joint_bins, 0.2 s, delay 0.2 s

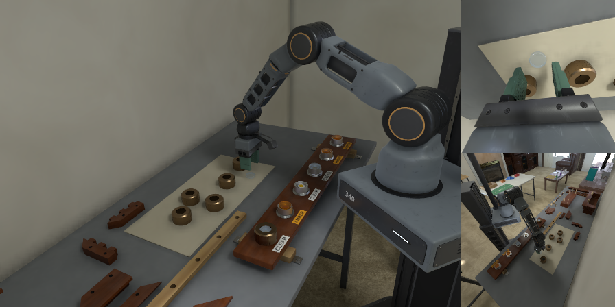R joints 66 58 84 0 39 -15, 271 -477 861, 0 0 -100, 78 62 0, 47. Torso joints 587. Base. Camera 705 584 1474, -29 -85 -45, -93 36 -6

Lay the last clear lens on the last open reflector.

128 130 127 128 127 128 127 128 128 128 128
